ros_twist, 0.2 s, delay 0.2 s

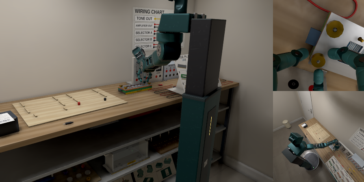R 508 -415 56, 0 0 -100, 39 92 0, 39, tips 0 -28 152, 23 14 152, -24 14 152. Base. Camera -476 1026 503, 57 -77 -29, -80 -60 2

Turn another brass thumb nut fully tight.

twist: {linear: {x: -0.004, y: -0.002, z: 0.000}, angular: {x: 0.01, y: 0.01, z: 1.70}}
gripper: {position: 0.000}
thumb: {thumb_x: 0.000, thumb_y: 0.022, thumb_z: -0.016}
index: {index_x: -0.018, index_y: -0.010, index_z: -0.024}
middle: {middle_x: 0.017, middle_y: -0.011, middle_z: -0.023}
cmd_vel: {linear: {x: 0.000, y: 0.000}, angular: {z: 0.00}}
